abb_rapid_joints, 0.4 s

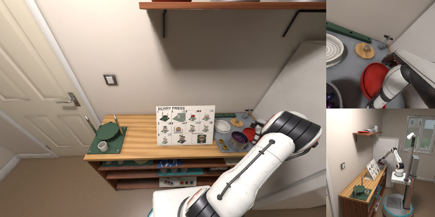R joints 60 47 79 32 29 -65, 507 -614 35, 0 -1 -100, 83 -56 1, 136, tips 21 -23 171, 30 156 173, 6 156 174, -18 157 169, -40 154 141. Torso joints 519. Base. Camera 25 146 775, 75 -7 -65, -9 -100 0
MoveAbsJ [59.8,46.8,78.8,31.7,28.6,-64.6], vmax, fine, tool0;
g_MoveTo 136.3;
Set_thumb [21.2,-23.0,171.4];
Set_index [29.8,156.1,173.2];
Set_middle [5.7,156.3,174.0];
Set_ring [-17.7,157.1,168.7];
Set_little [-39.8,153.9,141.4];
Set_torso [519.4];
Set_base [0.0,0.0,0.0];

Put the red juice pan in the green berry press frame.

MoveAbsJ [59.8,47.7,79.1,33.8,27.5,-66.4], vmax, fine, tool0;
Set_thumb [21.2,-20.2,172.3];
Set_index [29.7,152.9,174.3];
Set_middle [5.7,153.3,175.0];
Set_ring [-17.7,154.7,170.3];
Set_little [-39.8,151.6,142.9];
Set_base [0.0,-0.1,0.0];
